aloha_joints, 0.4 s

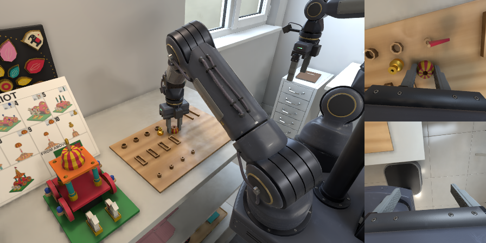R joints -5 -20 -10 121 -24 78 0, 251 -320 262, 0 0 -100, 0 -100 0, 110. L joints -16 61 2 76 -27 52 18, 547 39 23, 0 0 -100, -30 -95 0, 36. Torso joints 485. Base. Camera -23 580 600, 57 -59 -57, -71 -71 3
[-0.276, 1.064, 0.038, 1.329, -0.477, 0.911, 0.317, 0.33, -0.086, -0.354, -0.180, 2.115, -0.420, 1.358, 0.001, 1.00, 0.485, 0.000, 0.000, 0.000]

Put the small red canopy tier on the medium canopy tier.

[-0.284, 0.968, 0.038, 1.347, -0.447, 0.988, 0.330, 0.00, -0.086, -0.356, -0.180, 2.116, -0.420, 1.358, 0.001, 1.00, 0.485, 0.000, 0.000, 0.000]
